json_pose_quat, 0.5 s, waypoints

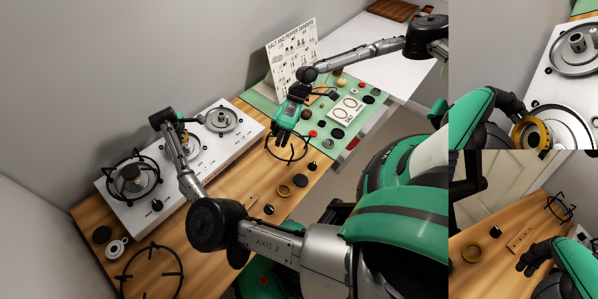R 347 -115 184, -1 -1 -100, -26 97 0, 40, tips 15 19 125, 24 74 126, 7 75 126, -10 41 66, -21 39 59. L 638 127 151, 1 1 -100, -77 64 0, 50, tips 16 -14 124, 24 -79 125, 7 -79 125, -10 -43 56, -22 -42 51. Base. Camera 157 390 790, 40 -43 -81, -70 -71 2
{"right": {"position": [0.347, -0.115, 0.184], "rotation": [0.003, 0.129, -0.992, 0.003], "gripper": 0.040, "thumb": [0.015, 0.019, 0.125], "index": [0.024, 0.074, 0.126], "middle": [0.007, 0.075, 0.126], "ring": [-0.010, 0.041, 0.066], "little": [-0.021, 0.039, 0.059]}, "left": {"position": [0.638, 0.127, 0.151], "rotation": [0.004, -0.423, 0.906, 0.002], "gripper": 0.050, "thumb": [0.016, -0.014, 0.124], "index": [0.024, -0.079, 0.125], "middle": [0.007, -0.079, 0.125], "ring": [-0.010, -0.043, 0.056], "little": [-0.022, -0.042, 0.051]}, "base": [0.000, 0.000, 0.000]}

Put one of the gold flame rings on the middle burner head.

{"right": {"thumb": [0.015, 0.019, 0.124]}, "left": {"position": [0.638, 0.127, 0.137], "gripper": 0.035, "thumb": [0.018, -0.036, 0.120], "index": [0.023, -0.068, 0.124], "middle": [0.006, -0.069, 0.123]}}
